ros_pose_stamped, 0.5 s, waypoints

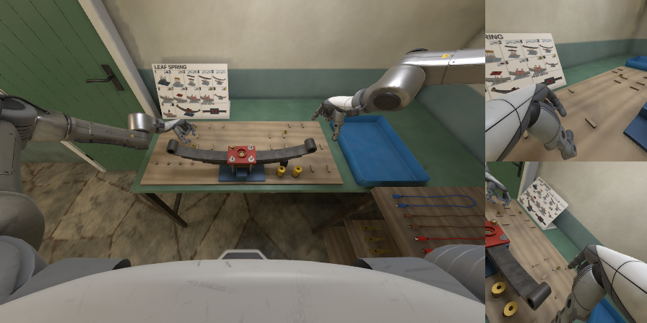R 570 -295 278, 0 0 -100, 94 34 0, 69, tips 9 -7 133, 16 109 135, 7 47 81, -11 43 71. L 688 252 94, -14 -53 -83, -95 30 -3, 16, tips 16 -28 122, 17 -74 123, 7 -47 80, -11 -43 71. Base. Head 0 55. Camera 128 0 692, 57 0 -82, 0 -100 0
right_pose: {position: {x: 0.5696, y: -0.2953, z: 0.2776}, orientation: {x: 0.574, y: 0.819, z: 0.001, w: 0.002}}
right_gripper: {position: 0.0687}
right_thumb: {thumb_x: 0.0092, thumb_y: -0.0068, thumb_z: 0.1335}
right_index: {index_x: 0.0158, index_y: 0.1090, index_z: 0.1352}
right_middle: {middle_x: 0.0071, middle_y: 0.0472, middle_z: 0.0805}
right_ring: {ring_x: -0.0106, ring_y: 0.0434, ring_z: 0.0711}
left_pose: {position: {x: 0.6882, y: 0.2518, z: 0.0940}, orientation: {x: 0.563, y: -0.775, z: 0.181, w: 0.224}}
left_gripper: {position: 0.0164}
left_thumb: {thumb_x: 0.0160, thumb_y: -0.0277, thumb_z: 0.1218}
left_index: {index_x: 0.0174, index_y: -0.0738, index_z: 0.1232}
left_middle: {middle_x: 0.0068, middle_y: -0.0468, middle_z: 0.0801}
left_ring: {ring_x: -0.0106, ring_y: -0.0435, ring_z: 0.0710}
base: {forward: 0.0000, left: 0.0000, turn_left: 0.000}
head: {pan: -0.001, tilt: 0.959}

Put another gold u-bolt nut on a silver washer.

right_pose: {position: {x: 0.5700, y: -0.2955, z: 0.2773}, orientation: {x: 0.574, y: 0.819, z: 0.002, w: 0.001}}
right_gripper: {position: 0.0693}
right_thumb: {thumb_x: 0.0094, thumb_y: -0.0069, thumb_z: 0.1335}
right_middle: {middle_x: 0.0071, middle_y: 0.0472, middle_z: 0.0806}
right_ring: {ring_x: -0.0106, ring_y: 0.0430, ring_z: 0.0712}
left_pose: {position: {x: 0.6951, y: 0.2637, z: 0.0418}, orientation: {x: 0.578, y: -0.759, z: 0.190, w: 0.232}}
left_gripper: {position: 0.0169}
left_thumb: {thumb_x: 0.0159, thumb_y: -0.0269, thumb_z: 0.1223}
left_index: {index_x: 0.0171, index_y: -0.0743, index_z: 0.1235}
left_middle: {middle_x: 0.0068, middle_y: -0.0470, middle_z: 0.0803}
left_ring: {ring_x: -0.0107, ring_y: -0.0436, ring_z: 0.0707}
base: {forward: 0.0002, left: 0.0002, turn_left: 0.000}
